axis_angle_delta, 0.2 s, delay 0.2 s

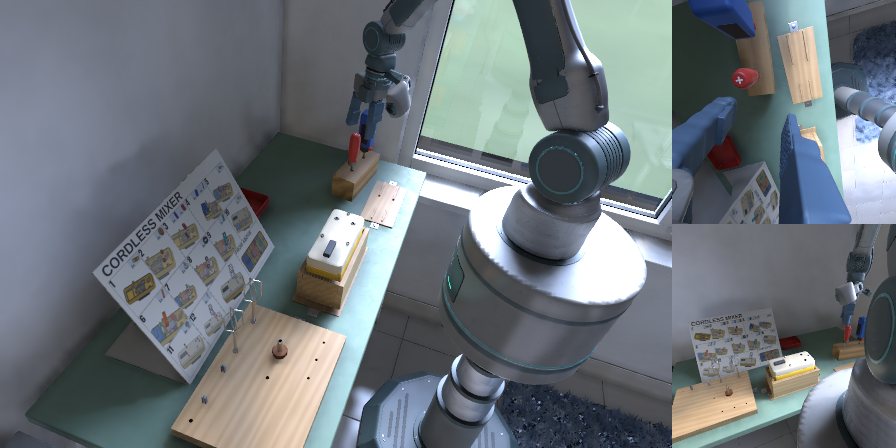R 421 -334 1027, -1 3 -100, -78 63 3, 58. Base. Camera 351 767 1661, 8 -75 -66, -97 -20 10

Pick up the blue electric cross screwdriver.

position: -0.6 -9.9 1.6; rotation: -0.07 -0.04 1.00 15.6
base: 0.0 0.0 0.0
